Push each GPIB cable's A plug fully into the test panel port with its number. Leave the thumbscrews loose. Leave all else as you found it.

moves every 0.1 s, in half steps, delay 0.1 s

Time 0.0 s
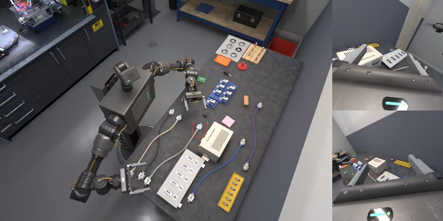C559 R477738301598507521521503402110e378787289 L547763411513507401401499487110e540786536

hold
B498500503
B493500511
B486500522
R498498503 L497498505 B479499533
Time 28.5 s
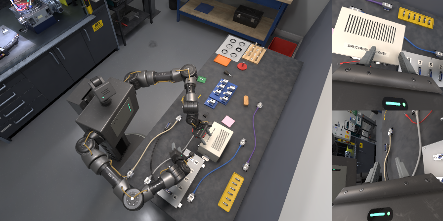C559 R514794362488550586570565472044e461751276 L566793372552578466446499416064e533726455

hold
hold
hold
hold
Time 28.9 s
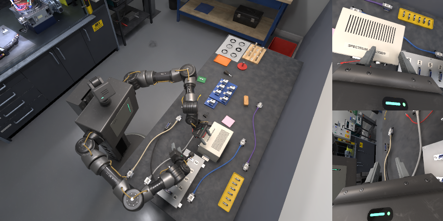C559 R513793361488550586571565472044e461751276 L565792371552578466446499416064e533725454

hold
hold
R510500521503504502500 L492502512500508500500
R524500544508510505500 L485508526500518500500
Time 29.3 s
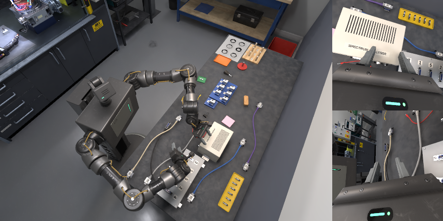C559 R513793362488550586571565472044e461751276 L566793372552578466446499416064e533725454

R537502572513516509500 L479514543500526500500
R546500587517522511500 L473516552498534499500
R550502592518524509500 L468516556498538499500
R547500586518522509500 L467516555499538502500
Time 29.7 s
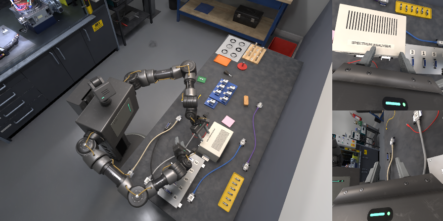C559 R520794374494542591564571471044e465760282 L562795379546578457432500426064e534729469

R538500570514518507500 L466518556499538502500
R528500549511514505500 L467516557500538500500
R514500526 L466516556500540500500
R504500508502504501500 L466516556500540500500
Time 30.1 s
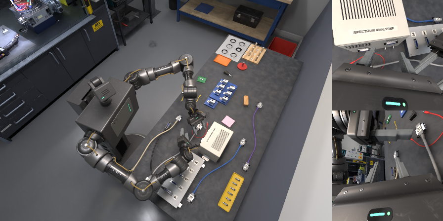C559 R528794389504532595556578471044e469769291 L555799391533578446415500447064e530735489

L464518558497538501500
L464518558499538502500
L466518559500538500500e464508565
L466518559500538500500
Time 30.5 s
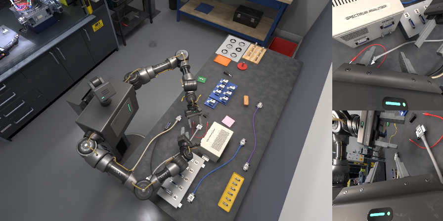C559 R529794390505531595555578471044e469770291 L548802403517577439404499473064e524740506

R500498500 L464516558500538500500
R500498500 L465516561499540502500
L465518561499540502500
L467518562500538500500
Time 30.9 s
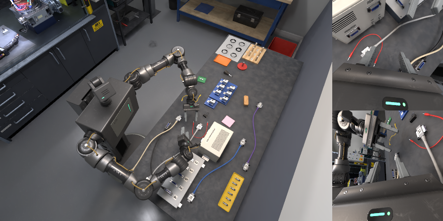C559 R529794390505531595555578471044e469770291 L541806415500577436400500500064e517742517

L465518561500538500500
L465516561500538500500
L465518561500538500500
L465520561500538500500
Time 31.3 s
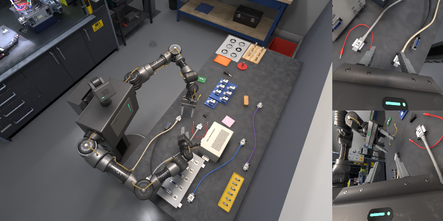C559 R529794390505531595555578471044e469770291 L533809428483577438404500527064e511743523

L465532554500536500500
L468544541500532500500
L476550518502520501500
L484546499
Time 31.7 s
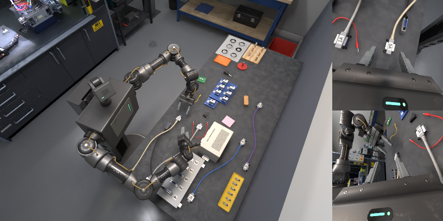C559 R529794390505532595555578471044e469770291 L526816439468576444414501551064e509745525

L493528493
hold
hold
hold
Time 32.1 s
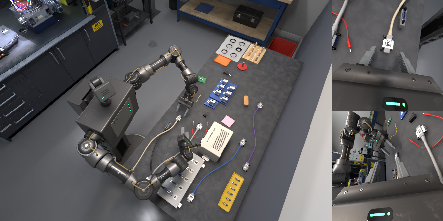C559 R529794390505531595555578471044e469770291 L525822439465577446416500554064e511747524

L493510488
L488522478e510506488
L484532473498500499500e512510486
L486532474e512510486
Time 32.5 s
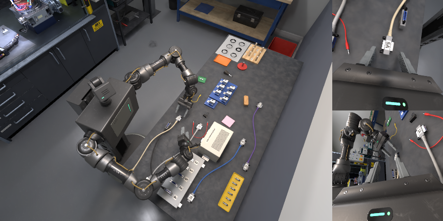C559 R529794390505532595555578471044e469770291 L523824437465577446416500554064e512748523

L485530478
L488524482
L493514488
hold
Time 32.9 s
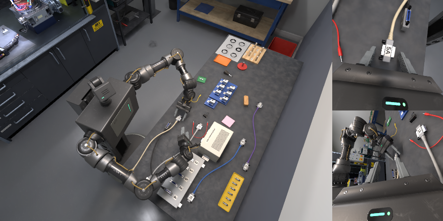C559 R529794390505531595555578471044e469770291 L520830432466576445416501554064e514750520

hold
L500500500500500500460
L500500500500500500460
L500500500500500500460
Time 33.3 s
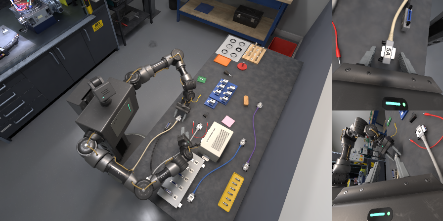C559 R529794390505531595555578471044e469770291 L520831432466576445416501553059e515750519

L500498500500500500460
L500500500500500500490
L500500500500500500490
L500500500500500500490
hold
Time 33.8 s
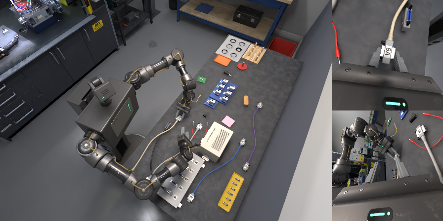C559 R529794390505531595555578471044e469770291 L520831432466576445416500554035e515750519

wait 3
L498478499
L498454499
L501428496499500497500
L502414489497502493500
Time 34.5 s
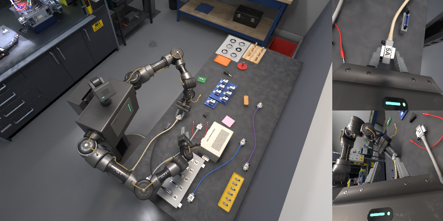C559 R529794390505531595555578471044e469770291 L520825432466577445415501553035e514749520

L509420475494508484500
L514440461490512475500
L519458453488512471500
L520468451488512471500
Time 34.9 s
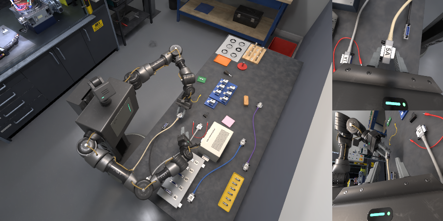C559 R529794390505531595555578471044e469770291 L522811426474578443420515558035e513743521

L520470451489512469500
L517472452488512468500e512484482
L517470452488512468500
L519472453488512468500
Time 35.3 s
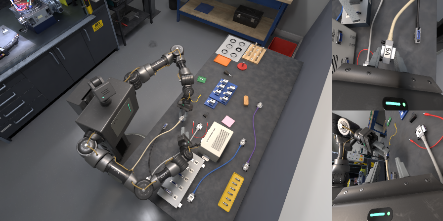C559 R529794390505531595555578471044e469770291 L526805416486578439431537562035e516741517

L518472454488512471500
L517474456490512472500
L514478464491508477500
L509484475494506484500
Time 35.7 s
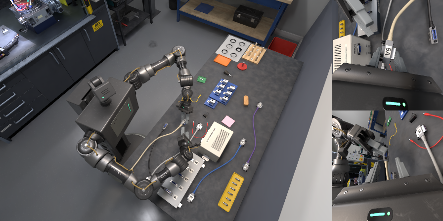C559 R529794390505532595555578471044e469770291 L530799407497575434446554565035e519739513

L503492488496504492500
L502496497
hold
hold
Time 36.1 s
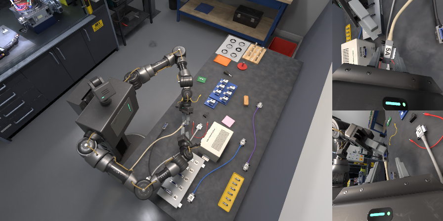C559 R529794390505531595555578471044e469770291 L531798404499573432451559564035e520739512

L500500500500498500500
hold
hold
R499496502497504505500
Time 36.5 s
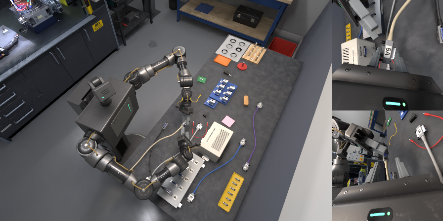C559 R529794390505531595555578471044e469770291 L531798404499574432450559564035e520739512

R496492502493508510500 L498498499
R494488506490510512500
R494488506487512516500
R494490506488512514500
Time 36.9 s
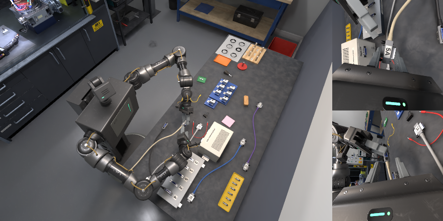C559 R528792391508537593548580464044e469768291 L531798404499574432450559564035e520739512

R495492504491510511500
L500500500
hold
R500500500
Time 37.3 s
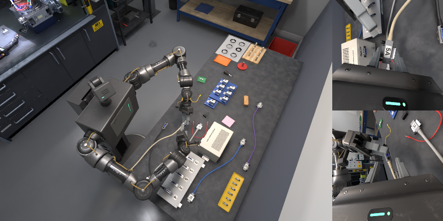C559 R528791392511543590540581457044e469766291 L531798404499574432450559564035e520738512

hold
hold
R502508518498502503500
R503516535497502505500
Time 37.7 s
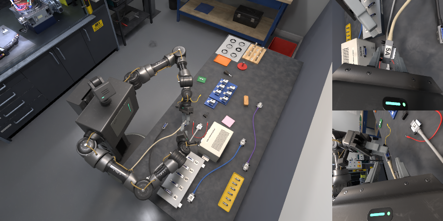C559 R528791392511543590540581457044e469766291 L531798404499574432450559564035e520739512

R503522550
R506522549499502502500
R506520545
R503516535
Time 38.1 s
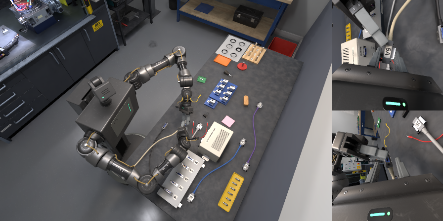C559 R529795402511544589538581455044e473767298 L531798404499574432450559564035e520739512

R501510520
hold
hold
R498500499500500500460
R498500499500500500460
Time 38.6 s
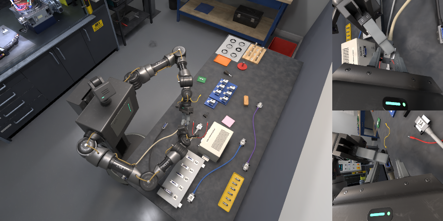C559 R529797405511544589538581455044e474769301 L531798404499574432450559564035e520739512

R500500500500500500460
R500500500500500500464
hold
hold
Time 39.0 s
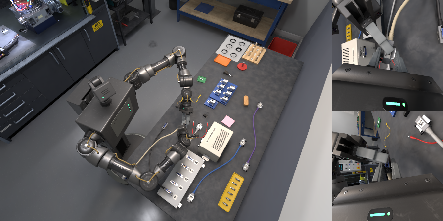C559 R529797405511544589538581455018e474769301 L531798404499573432450559564035e520739512

hold
hold
L500498500500500500525
hold
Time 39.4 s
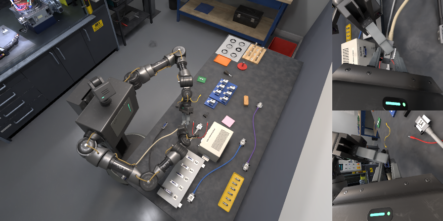C559 R529797405511544589538581456018e474769301 L531798404499573432450559564035e520739512

hold
hold
hold
hold
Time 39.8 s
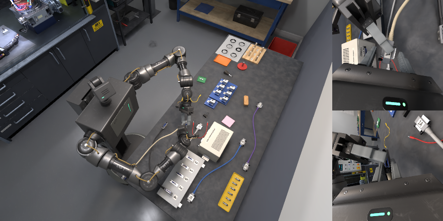C559 R529797405511544589538581455018e474769301 L531798404499573432450559564060e520739512

R492500490 L509500508
R477500473497502501500 L526500522
R475504455490510501500 L531496540504498505500
R482506443481520500500 L522490555506494516500
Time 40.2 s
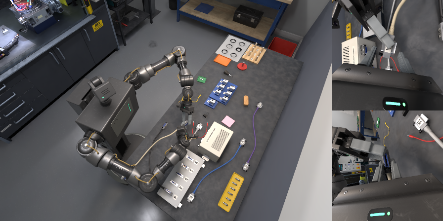C559 R527798403512545589537581454018e473769299 L534798406499573432450559564060e519739513

R492508435477528499500 L507482562510490525500
R498508434475530498500 L496480562511488531500
R498510434474530500500 L488478559512486532500
R497510431474530500500 L485480555512486532500
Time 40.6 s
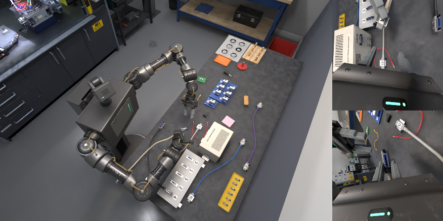C559 R525799390527557578528572437018e468766288 L536795418491576436438546564060e514737519

R496510430474530500500 L485482548510490528500
R496510430474530500500 L490486537507492522500
R497510431474530500500 L493492522506496513500
R498508430474530500500 L496496509
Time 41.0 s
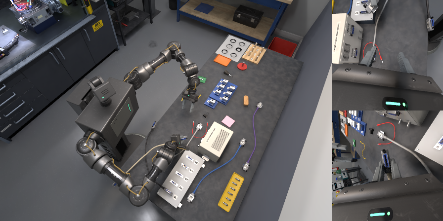C559 R524802376542570558513559420018e465760282 L534791428481578440426529561060e511736523

R496508430474530500500
R494508429474530500500 L500500500500500500500
R494508429474530500500e509448508
R494508429471530500500e512430515 L500500500e498492499
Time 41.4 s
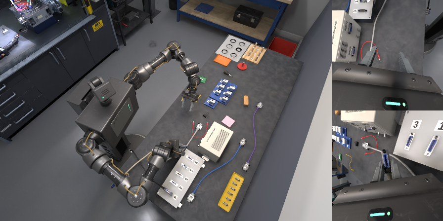C559 R523803361553578535495544410018e464752281 L533791430480578441425526561060e511736523

R493508431471532500500e515418524
R493502431474532500500e515406531
R489508429474530500500e514410540 L497504501
R491506427474530500500e515410550
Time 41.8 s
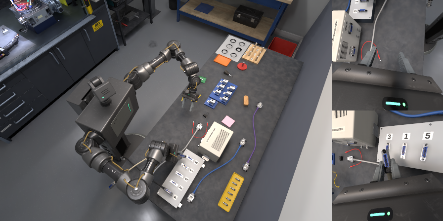C559 R522805347558581507475526407018e467737284 L533791430480578441425526561060e511734523

R491506427473532501500e517418559
R489502429473532501500e519428570
R491512434476528501500e518440571
R493530445479524499500e522464572
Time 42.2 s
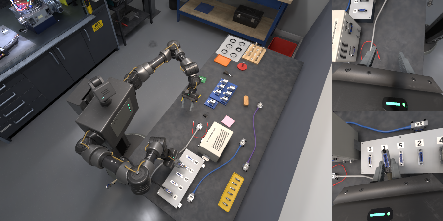C559 R520806331557580479455509411018e470720295 L533791429480578441425526561060e511734523

R494544462486516500500e524496559
R495548482493508500500e522520536
R498540496
hold
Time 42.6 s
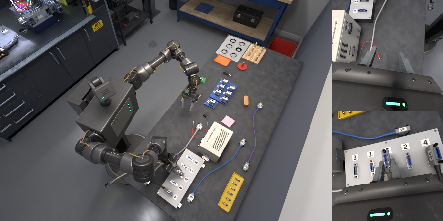C559 R519814323553577464445500417018e474718306 L533791430480578441425526560060e511734523

R498504499
hold
hold
hold
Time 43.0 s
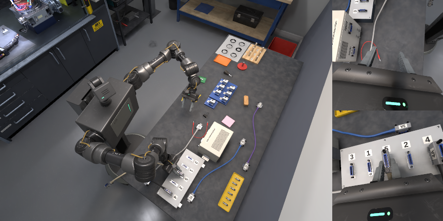C559 R519816323553577464445500417018e475720306 L533791429480578441425526561060e511734523

hold
hold
hold
hold
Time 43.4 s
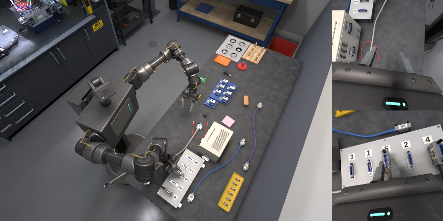C559 R519816323553577465445500417018e475720306 L533791429480578441425526561060e511734523

hold
hold
hold
hold
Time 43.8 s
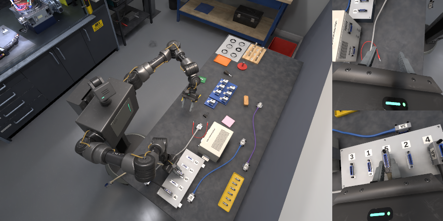C559 R519816323553577465445500417018e475720306 L533791429480578441425526560060e511734523

hold
hold
hold
hold
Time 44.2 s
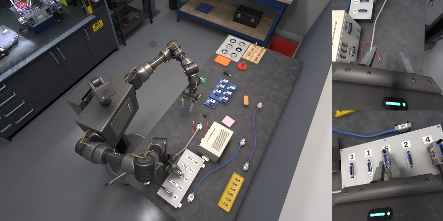C559 R519816323553577465445500417018e475720306 L533791429480578441425526560060e511734523

hold
R500504500500504500500
R498508499
R498510499
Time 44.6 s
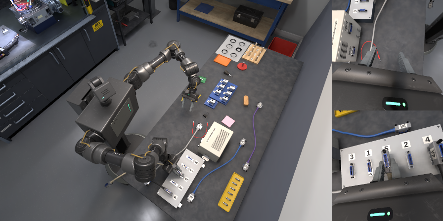C559 R519817323553577464444500417018e475720306 L533791429480578441425526561060e511734523

R501508498
R500506500502502501500
R500508500
R500510500501500503500
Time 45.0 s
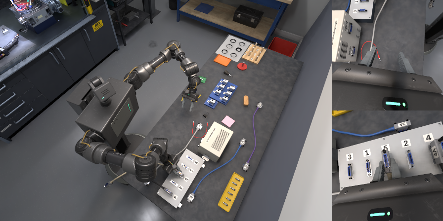C559 R519818323552577464443500418018e475721306 L533791429480578441425526561060e511734523

R500514500501500503500
R500516500502500504500
R500520500
R500522500504500505500
